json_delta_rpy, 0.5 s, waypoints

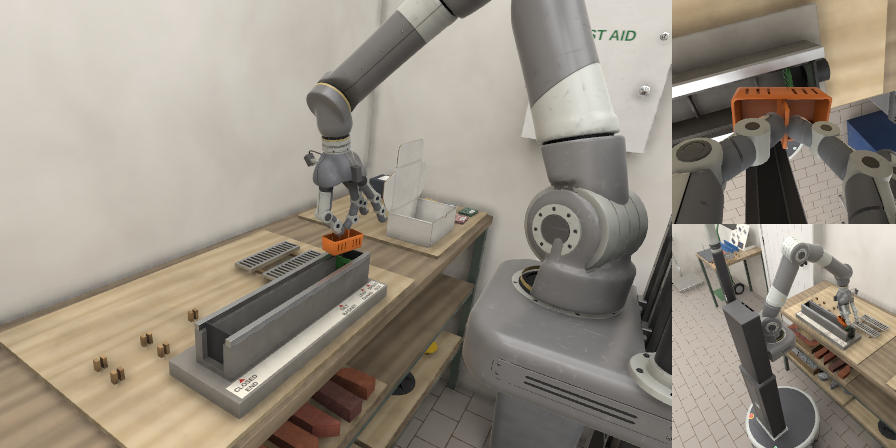R 512 -135 202, -6 -17 -98, -31 -93 18, 0, tips 0 -11 175, 30 97 175, 0 11 177, -30 97 176. Base. Camera 76 672 542, 46 -82 -35, -86 -51 7

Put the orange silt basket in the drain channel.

{"arm": {"position": {"x": 3.4, "y": 64.8, "z": -8.0}, "rotation": {"roll": 0.6, "pitch": -0.3, "yaw": 15.0}, "thumb": {"thumb_x": 0.0, "thumb_y": 12.7, "thumb_z": -5.8}, "index": {"index_x": 0.0, "index_y": -1.6, "index_z": 0.8}, "middle": {"middle_x": 0.0, "middle_y": -19.2, "middle_z": -9.1}, "ring": {"ring_x": 0.0, "ring_y": 0.3, "ring_z": -0.2}}, "base": {"forward": 0.6, "left": 0.0, "turn_left": 0.0}}
